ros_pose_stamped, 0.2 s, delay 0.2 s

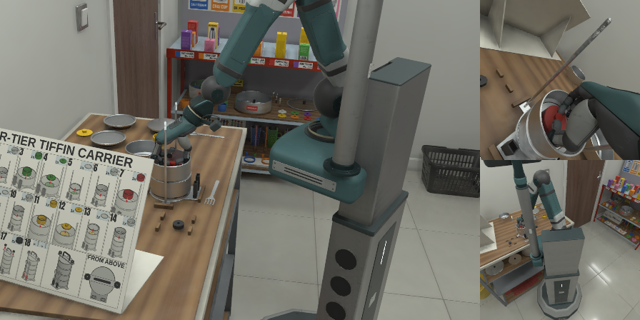R 355 324 995, 0 0 -100, 70 72 0, 6, tips 17 29 106, 19 56 108, 7 43 74. Base. Camera -460 1215 1620, 50 -74 -45, -81 -58 6
pose: {position: {x: 0.3547, y: 0.3244, z: 0.9950}, orientation: {x: 0.377, y: 0.926, z: 0.002, w: 0.001}}
gripper: {position: 0.0061}
thumb: {thumb_x: 0.0175, thumb_y: 0.0288, thumb_z: 0.1065}
index: {index_x: 0.0189, index_y: 0.0562, index_z: 0.1079}
middle: {middle_x: 0.0066, middle_y: 0.0435, middle_z: 0.0742}
base: {forward: 0.0000, left: 0.0000, turn_left: 0.000}

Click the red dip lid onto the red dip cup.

pose: {position: {x: 0.3545, y: 0.3241, z: 0.9937}, orientation: {x: 0.376, y: 0.926, z: 0.001, w: 0.001}}
gripper: {position: 0.0002}
thumb: {thumb_x: 0.0175, thumb_y: 0.0338, thumb_z: 0.1050}
index: {index_x: 0.0189, index_y: 0.0542, index_z: 0.1060}
middle: {middle_x: 0.0066, middle_y: 0.0436, middle_z: 0.0687}
